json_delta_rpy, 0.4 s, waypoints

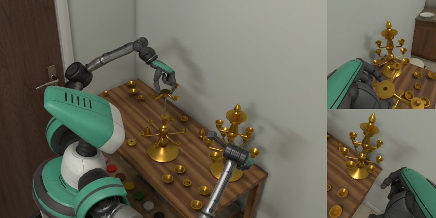R 518 -270 309, -9 24 -97, 92 40 1, 38, tips 15 11 125, 15 83 125, 6 44 74, -10 40 66, -21 39 60. L 490 192 347, -18 -44 -88, -91 42 -2, 20, tips 19 -23 124, 18 -71 125, 7 -45 63, -10 -43 56, -22 -41 51. Base. Camera -166 -1066 1336, 36 71 -61, 90 -44 4

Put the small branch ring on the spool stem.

{"right": {"position": {"x": -0.2, "y": -0.1, "z": 0.1}, "thumb": {"thumb_x": 0.0, "thumb_y": -0.1, "thumb_z": 0.0}, "middle": {"middle_x": 0.0, "middle_y": 0.0, "middle_z": 0.1}, "ring": {"ring_x": 0.0, "ring_y": 0.1, "ring_z": 0.0}, "little": {"little_x": 0.4, "little_y": -0.7, "little_z": -0.1}}, "left": {"position": {"x": 1.0, "y": 0.0, "z": -9.9}, "rotation": {"roll": -0.1, "pitch": 0.3, "yaw": -0.2}, "grip": 0.06, "thumb": {"thumb_x": 3.6, "thumb_y": -30.2, "thumb_z": -10.1}, "index": {"index_x": 1.5, "index_y": 29.9, "index_z": -11.2}, "middle": {"middle_x": 0.0, "middle_y": 0.4, "middle_z": 0.0}, "ring": {"ring_x": -0.1, "ring_y": -0.2, "ring_z": -0.4}, "little": {"little_x": 0.6, "little_y": 0.8, "little_z": 0.4}}, "base": {"forward": 0.0, "left": -0.1, "turn_left": 0.0}}
